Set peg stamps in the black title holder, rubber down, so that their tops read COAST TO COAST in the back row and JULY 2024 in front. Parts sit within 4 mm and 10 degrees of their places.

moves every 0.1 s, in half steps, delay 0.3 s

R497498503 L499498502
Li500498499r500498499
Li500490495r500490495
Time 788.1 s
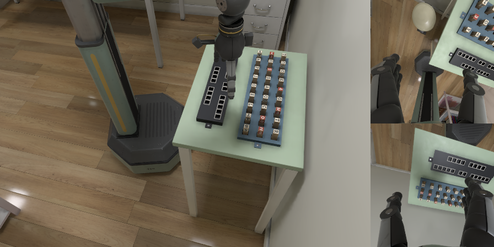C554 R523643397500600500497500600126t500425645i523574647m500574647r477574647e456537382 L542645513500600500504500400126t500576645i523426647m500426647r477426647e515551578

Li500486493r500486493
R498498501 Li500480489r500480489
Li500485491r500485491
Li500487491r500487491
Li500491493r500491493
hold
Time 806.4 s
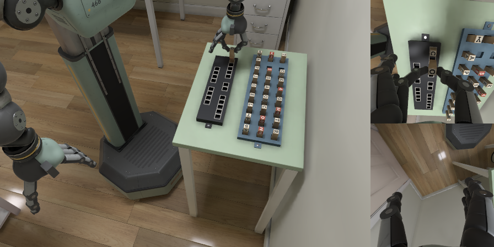C554 R419643318500600500561500579126t500425645i523574647m500574647r477574647e358537349 L536680469500600500596500471012t500516644i523423645m500486646r477421644e544582536

L499524502
L501516502
L498514501
L498514501
L499514502
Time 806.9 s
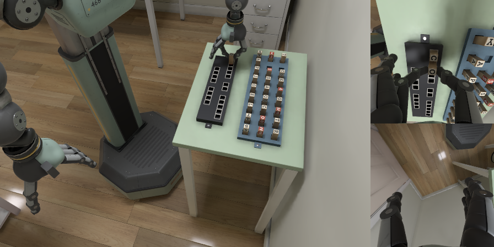C554 R419643318500600500561500579126t500425645i523574647m500574647r477574647e358537349 L537687469499600501596501472012t500516644i523423645m500486646r477423645e545584534

L499512502
L499510502
hold
hold
hold
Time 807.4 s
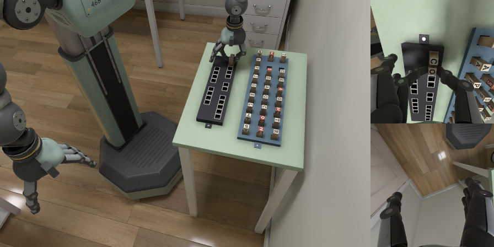C554 R419643318500600500561500579126t500425645i523574647m500574647r477574647e358537349 L536691469499600501596501472012t500516644i523423645m500486646r477423645e545586533

L498500501t500496499m500506498
Lt500499500m500501500
Lt500501500m500499500
L499500502
Lt500501500m500499500
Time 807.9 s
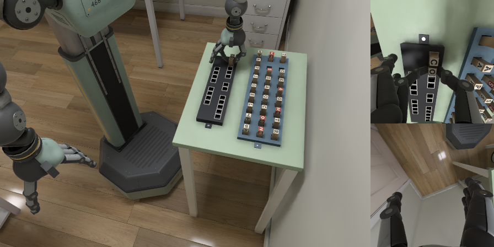C554 R419643318500600500561500579126t500425645i523574647m500574647r477574647e358537349 L536692469499600500596501472013t500516645i523423645m500486646r477423645e545586533

Lt500501500i500498499m500499500r500498499
L501498502t500505500i500497499m500495500r500497499
L501492502t500511500i500486493m500491500r500487493
L499480502t500512500i500483491m500488500r500484491
L501466502i500484490r500486492
L518456499i500489492m500494500r500488491
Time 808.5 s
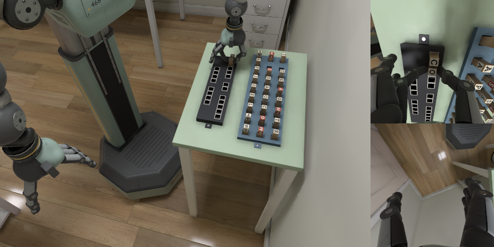C554 R419643318500600500561500579126t500425645i523574647m500574647r477574647e358537349 L536692469499600500596501472018t500519645i523421644m500483646r477421645e545586533

L538454496t500503500r500492494
L568470492i500494494r500493494
L590490489i500496496r500493494e506488482
L590504489i500496497r500496496e508494477
L576510490499502498500i500498498e508498475
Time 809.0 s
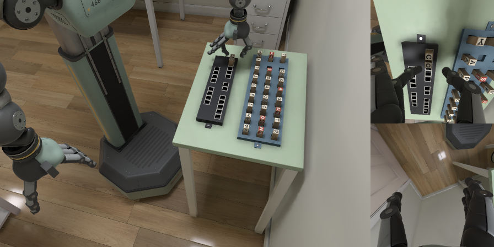C554 R419643318500600500561500579126t500425645i523574647m500574647r477574647e358537349 L540683469499600500596501472042t500530645i523402633m500471646r477404635e544583535

L550514495i500496496
L529512499i500498498r500499499
L511508501
L501502502
hold
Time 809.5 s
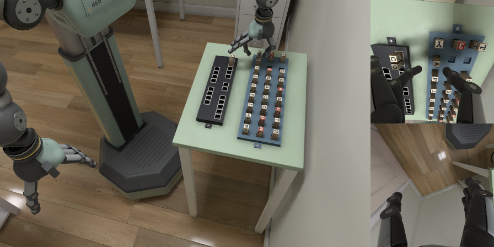C554 R419643318500600500561500579126t500425645i523574647m500574647r477574647e358537349 L562684466499600500596501471043t500531645i523399630m500471646r477398630e546582530

hold
L498508501t500498500m500501500
L498518501t500495500m500505500
L498522501t500491500m500508500
L501520502t500489500m500510500
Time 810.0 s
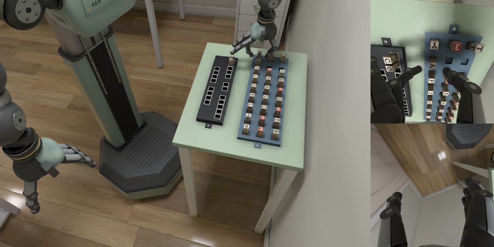C554 R419643318500600500561500579126t500425645i523574647m500574647r477574647e358537349 L563685466500600500596500471043t500531645i523397629m500471646r477397629e546582530

L499516502t500488500m500511500
L499512502t500497499i500501501m500504499r500501501
L498506501t500494498i500505504m500509497r500504504
L498502501t500498500i500500501m500501500r500499500
Lt500497500i500499499m500502501r500499499
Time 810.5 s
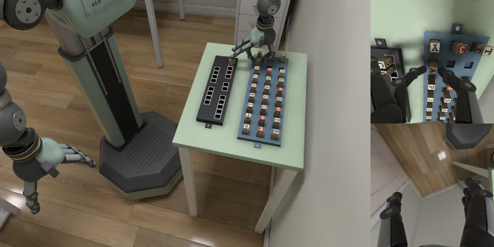C554 R419643318500600500561500579126t500425645i523574647m500574647r477574647e358537349 L563691466500600500596500471020t500519645i523397629m500482646r477397629e546584529

Lt500500501i500498498m500500501r500499499
L498490501t500498499i500502502m500506498r500501501
L499478502t500495497i500506505m500511495r500504503
L501458502t500494497i500506505r500507505
L497442503t500492497i500506505m500511496r500507505
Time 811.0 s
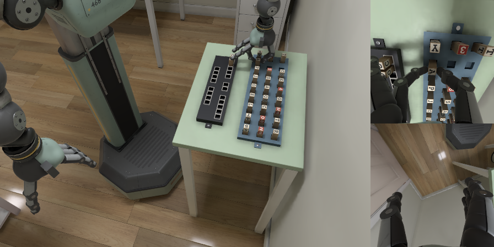C554 R419643318500600500561500579126t500425645i523574647m500574647r477574647e358537349 L563692466500600500596500471015t500517645i523398630m500484646r477399631e546585528

L485438500t500492498i500506505m500510497r500507505
L470440497i500507505r500507504
L452460498t500493498i500507504r500507504e497480505
L433480497i500506504m500511496r500507504
L420496496i500507504r500507504
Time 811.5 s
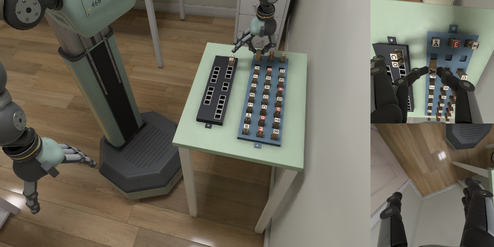C554 R419643318500600500561500579126t500425645i523574647m500574647r477574647e358537349 L561679465500600500596500471013t500516644i523406637m500486645r477408638e546581531

L416502495i500507504r500507504
L429506496i500504502r500507503
L443510496i500503501
L462514498i500503501
L479514499
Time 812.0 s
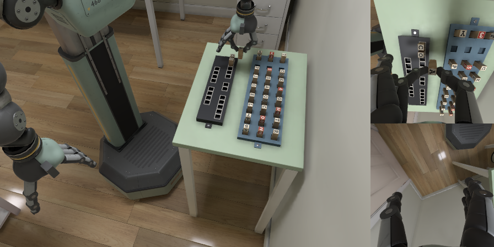C554 R419643318500600500561500579126t500425645i523574647m500574647r477574647e358536348 L544675464500600500596500471013t500516644i523416643m500486646r477418643e545579532

L490508501i500503501
hold
hold
L499508504
L499518504501502502500
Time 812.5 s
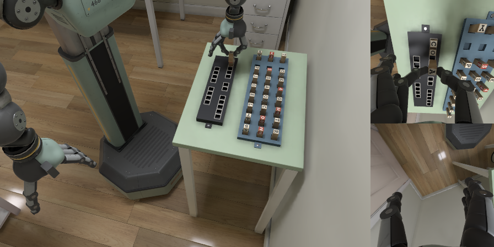C554 R419643318500600500561500579126t500425645i523574647m500574647r477574647e358536348 L535678463500600500596500471013t500516644i523421644m500486646r477423645e546580530

L499528502
L499534502
L499530502e503510495
L499524502498500501500e501506496
L499516502
